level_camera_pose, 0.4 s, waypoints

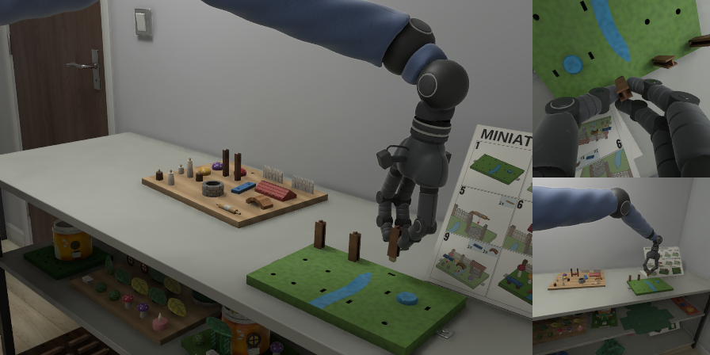R 240 379 896, -13 99 9, -31 -13 94, 0, tips 0 -13 176, 15 16 177, -15 2 175. Base. Camera 475, 1 30 95, 100 -2 0
R560595474487599509469487594000t500500500i500500500m500500500 B500500500

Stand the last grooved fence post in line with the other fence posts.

R560596474488599510469487594000t500509496i500487495m500499500
